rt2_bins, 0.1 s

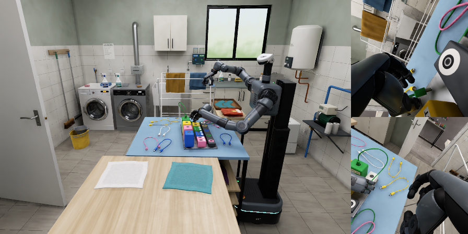R 514 -205 349, -3 14 -99, 100 2 -3, 13, tips 17 26 107, 26 67 109, 6 44 75, -13 40 66. L 635 -24 66, 54 -9 -84, -13 97 -19, 31, tips 17 -23 123, 26 -70 125, 6 -71 125, -15 -71 121. Base. Camera 614 1757 736, 10 -94 -34, -99 -11 0

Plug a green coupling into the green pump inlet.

0 128 128 128 128 128 128 219 128 128 128 128 128 128 128 128 128 128 128 128 129 128 128 134 141 127 167 128 128 128 128 128 128 128 128 128 128 128 128 128 128 128
